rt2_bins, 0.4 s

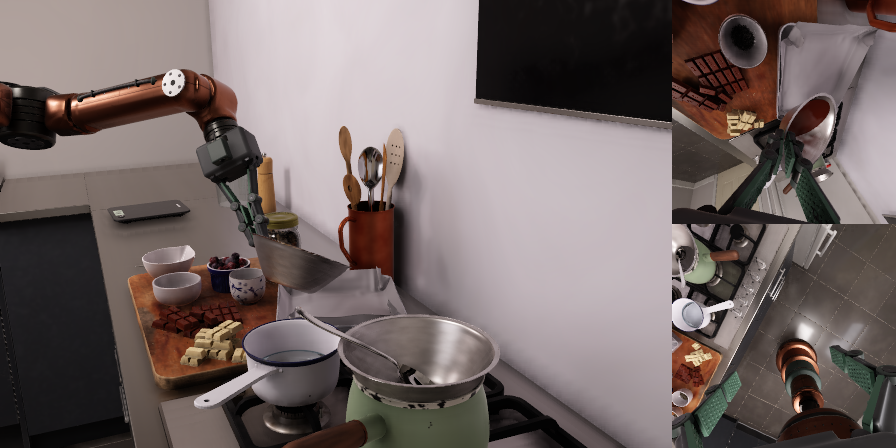R 510 25 1312, 0 0 -100, 0 -100 0, 138. L 512 591 1082, 51 -35 -79, 86 25 44, 5. Camera 1047 -319 1388, -38 89 -27, 92 39 -2

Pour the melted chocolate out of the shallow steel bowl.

0 128 128 128 128 128 128 0 132 131 129 103 140 145 255
